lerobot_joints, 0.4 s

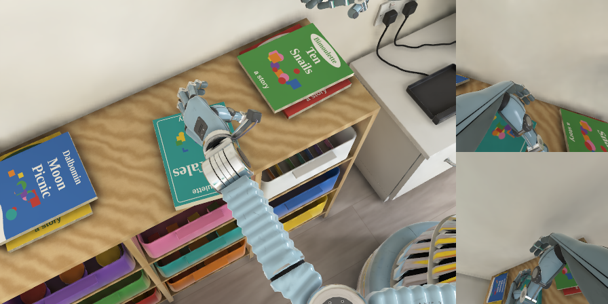R joints 33 115 21 134 -101 59 -17, 553 -189 1082, 57 80 -20, 69 -59 -42, 108, tips 16 23 126, 25 155 127, 7 155 127, -11 156 122, -28 156 103. L joints 88 44 -57 72 101 -39 36, 723 -83 849, -37 -68 -63, -91 41 10, 108, tips 16 -26 127, 25 -152 128, 6 -152 127, -11 -153 122, -28 -154 105. Torso joints 182. Camera 537 438 1685, 15 -43 -89, -96 -29 -2
{"right_j1.pos": 33.4, "right_j2.pos": 115.5, "right_j3.pos": 20.7, "right_j4.pos": 133.8, "right_j5.pos": -101.5, "right_j6.pos": 59.4, "right_j7.pos": -17.3, "right_grip.pos": 100, "right_thumb_x.pos": 16.1, "right_thumb_y.pos": 22.8, "right_thumb_z.pos": 126.3, "right_index_x.pos": 24.9, "right_index_y.pos": 155.3, "right_index_z.pos": 127.3, "right_middle_x.pos": 6.5, "right_middle_y.pos": 155.1, "right_middle_z.pos": 127.3, "right_ring_x.pos": -11.4, "right_ring_y.pos": 155.8, "right_ring_z.pos": 122.5, "right_little_x.pos": -28.0, "right_little_y.pos": 155.9, "right_little_z.pos": 103.0, "left_j1.pos": 88.5, "left_j2.pos": 44.1, "left_j3.pos": -56.8, "left_j4.pos": 72.2, "left_j5.pos": 101.2, "left_j6.pos": -38.7, "left_j7.pos": 35.9, "left_grip.pos": 100, "left_thumb_x.pos": 16.1, "left_thumb_y.pos": -25.7, "left_thumb_z.pos": 126.8, "left_index_x.pos": 24.9, "left_index_y.pos": -152.0, "left_index_z.pos": 127.8, "left_middle_x.pos": 6.5, "left_middle_y.pos": -151.9, "left_middle_z.pos": 127.0, "left_ring_x.pos": -11.3, "left_ring_y.pos": -153.1, "left_ring_z.pos": 122.4, "left_little_x.pos": -27.9, "left_little_y.pos": -154.0, "left_little_z.pos": 104.6, "t1.pos": 182.3}

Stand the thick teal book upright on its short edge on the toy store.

{"right_j1.pos": 33.5, "right_j2.pos": 115.3, "right_j3.pos": 20.7, "right_j4.pos": 133.8, "right_j5.pos": -101.4, "right_j6.pos": 59.5, "right_j7.pos": -17.5, "right_grip.pos": 100, "right_thumb_x.pos": 16.1, "right_thumb_y.pos": 22.8, "right_thumb_z.pos": 126.3, "right_index_x.pos": 24.9, "right_index_y.pos": 155.3, "right_index_z.pos": 127.3, "right_middle_x.pos": 6.6, "right_middle_y.pos": 155.1, "right_middle_z.pos": 127.3, "right_ring_x.pos": -11.4, "right_ring_y.pos": 155.8, "right_ring_z.pos": 122.5, "right_little_x.pos": -28.0, "right_little_y.pos": 155.9, "right_little_z.pos": 103.0, "left_j1.pos": 88.3, "left_j2.pos": 33.3, "left_j3.pos": -55.0, "left_j4.pos": 56.8, "left_j5.pos": 105.5, "left_j6.pos": -42.0, "left_j7.pos": 21.6, "left_grip.pos": 100, "left_thumb_x.pos": 16.2, "left_thumb_y.pos": -25.5, "left_thumb_z.pos": 126.8, "left_index_x.pos": 24.8, "left_index_y.pos": -152.2, "left_index_z.pos": 127.7, "left_middle_x.pos": 6.5, "left_middle_y.pos": -152.2, "left_middle_z.pos": 126.6, "left_ring_x.pos": -11.4, "left_ring_y.pos": -152.9, "left_ring_z.pos": 122.4, "left_little_x.pos": -28.0, "left_little_y.pos": -154.8, "left_little_z.pos": 104.1, "t1.pos": 181.9}
